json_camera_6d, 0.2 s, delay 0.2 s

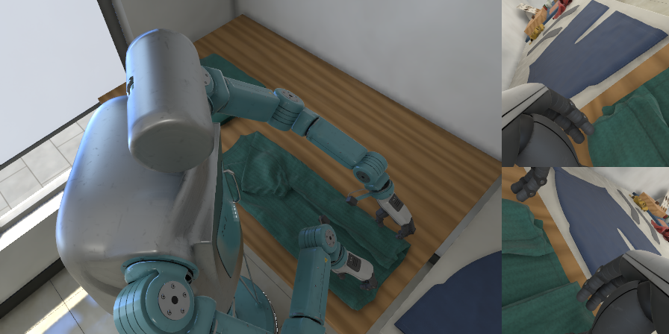R 272 298 1049, 7 60 80, 94 22 -26, 40, tips 15 19 125, 21 74 125, 4 74 125. L 399 179 1131, 8 61 79, -79 -45 42, 40, tips 15 -19 124, 21 -74 125, 4 -75 125. Base. Camera 1888, -6 -59 -80
{"right": {"position": [0.272, 0.298, 1.049], "rotation": [0.333, -0.768, 0.547, 0.940, 0.225, -0.257], "gripper": 0.040, "thumb": [0.015, 0.019, 0.125], "index": [0.021, 0.074, 0.125], "middle": [0.004, 0.074, 0.125]}, "left": {"position": [0.399, 0.179, 1.131], "rotation": [-0.611, 0.656, -0.442, -0.787, -0.447, 0.424], "gripper": 0.040, "thumb": [0.015, -0.019, 0.124], "index": [0.021, -0.074, 0.125], "middle": [0.004, -0.075, 0.125]}, "base": [0.000, 0.000, 0.000]}

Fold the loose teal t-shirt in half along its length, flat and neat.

{"right": {"position": [0.280, 0.311, 1.052], "rotation": [0.484, -0.720, 0.497, 0.871, 0.340, -0.356], "gripper": 0.040, "thumb": [0.015, 0.019, 0.125], "index": [0.021, 0.074, 0.125], "middle": [0.004, 0.074, 0.125]}, "left": {"position": [0.409, 0.191, 1.130], "rotation": [-0.605, 0.660, -0.446, -0.792, -0.441, 0.421], "gripper": 0.040, "thumb": [0.015, -0.019, 0.124], "index": [0.021, -0.075, 0.125], "middle": [0.004, -0.075, 0.125]}, "base": [0.000, 0.000, 0.000]}
